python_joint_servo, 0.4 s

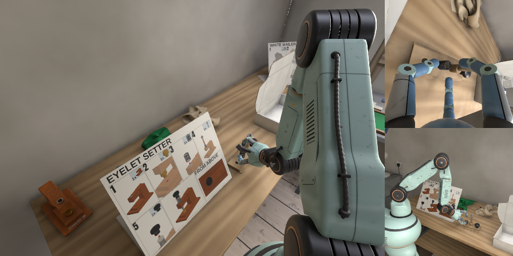R joints 58 44 139 151 57 -119, 313 -364 891, 67 -40 -63, -17 -90 39, 46, tips 0 -31 146, 27 16 147, -27 15 147. Torso joints 317. Base. Camera 78 218 1503, 53 -56 -64, -72 -69 1
arm.servo_j([1.020, 0.766, 2.418, 2.641, 0.993, -2.075])
arm.gripper.move(0.046)
arm.move_thumb(0.000, -0.031, 0.146)
arm.move_index(0.027, 0.016, 0.147)
arm.move_middle(-0.027, 0.015, 0.147)
torso.move(0.317)
base.move(0.000, 0.000, 0.000)

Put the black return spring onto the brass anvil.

arm.servo_j([0.988, 0.823, 2.337, 2.666, 0.973, -2.061])
arm.gripper.move(0.021)
arm.move_thumb(0.000, -0.020, 0.146)
arm.move_index(0.016, 0.010, 0.147)
arm.move_middle(-0.015, 0.008, 0.147)
